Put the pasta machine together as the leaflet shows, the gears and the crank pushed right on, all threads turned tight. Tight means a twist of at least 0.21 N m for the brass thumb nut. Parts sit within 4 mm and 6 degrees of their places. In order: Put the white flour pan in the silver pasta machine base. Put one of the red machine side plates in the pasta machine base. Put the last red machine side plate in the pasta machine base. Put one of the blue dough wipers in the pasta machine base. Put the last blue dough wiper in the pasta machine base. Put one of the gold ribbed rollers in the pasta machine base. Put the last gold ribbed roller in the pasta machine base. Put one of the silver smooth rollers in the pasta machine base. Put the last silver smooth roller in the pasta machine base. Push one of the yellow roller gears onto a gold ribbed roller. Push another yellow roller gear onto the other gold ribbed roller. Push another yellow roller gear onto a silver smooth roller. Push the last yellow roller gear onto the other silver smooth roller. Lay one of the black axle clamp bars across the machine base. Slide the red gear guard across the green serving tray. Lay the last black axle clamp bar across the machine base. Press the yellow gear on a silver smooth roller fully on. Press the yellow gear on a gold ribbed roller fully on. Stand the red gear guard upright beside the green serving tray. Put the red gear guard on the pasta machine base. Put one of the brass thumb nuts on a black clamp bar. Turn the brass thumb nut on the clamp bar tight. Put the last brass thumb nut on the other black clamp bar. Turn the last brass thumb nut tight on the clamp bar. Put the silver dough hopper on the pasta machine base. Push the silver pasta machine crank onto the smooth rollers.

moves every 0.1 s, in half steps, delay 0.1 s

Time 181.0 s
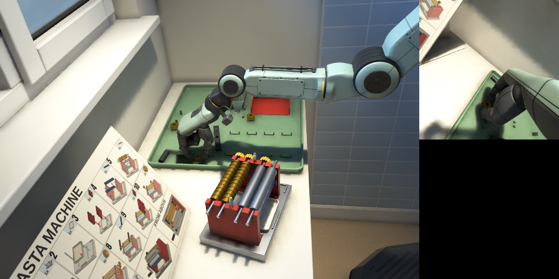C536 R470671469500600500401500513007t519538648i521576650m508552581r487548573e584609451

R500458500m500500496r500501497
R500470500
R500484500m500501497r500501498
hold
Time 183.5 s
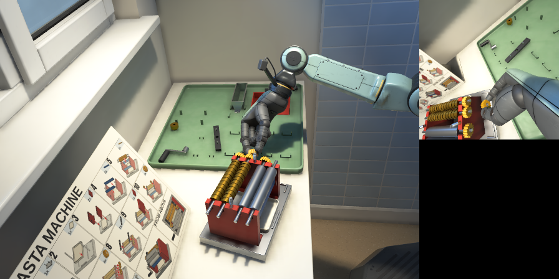C536 R512654446481539410441568542008t520538648i521576650m508554576r487552567e621627448

R556494469457528489500
R550496467461526490500
R535496467469520492500
R518498471478512495500
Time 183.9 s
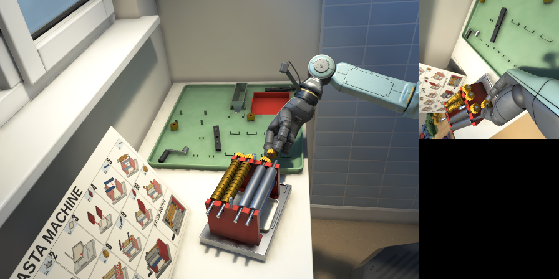C536 R525651437461510408457586527008t520538648i521576650m508554576r487552567e640630440

R505500478490506498500
R499500487
R499500493
R499500497
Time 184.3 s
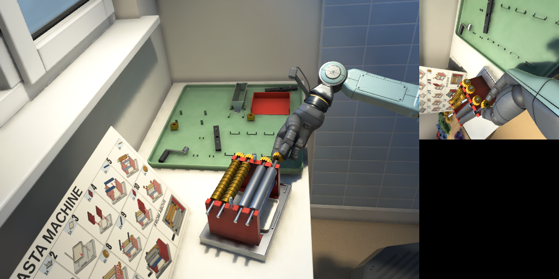C536 R526650433457504410459588523008t520538648i521576650m508554576r487552567e643630438

R498500499
Rt503517495
hold
hold
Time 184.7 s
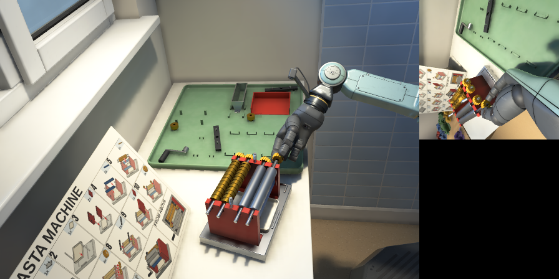C536 R525650433457504410459588523008t520538648i521576650m508554576r487552567e643630438

hold
R499500497500498500500
R497498497501496498500
R496498494
